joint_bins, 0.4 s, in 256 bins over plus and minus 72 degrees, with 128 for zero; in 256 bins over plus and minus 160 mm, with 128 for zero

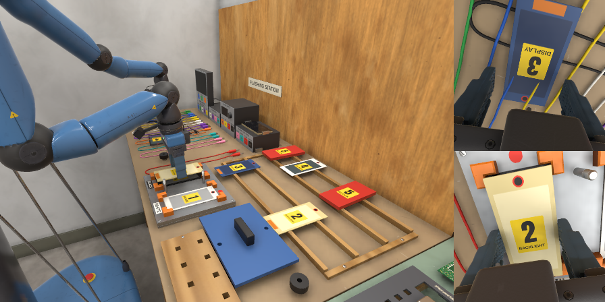R joints -15 -2 107 -1 -101 21, 421 -132 34, 6 -1 -100, -13 -99 0, 65. L joints 27 41 40 0 -82 -21, 591 480 25, 0 0 -100, 11 -99 0, 78. Torso joints 688. Base. Camera 196 -800 405, 46 78 -42, 85 -52 -2

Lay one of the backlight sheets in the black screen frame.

128 127 124 128 132 128 164 128 128 128 128 128 128 212 128 128 128 128
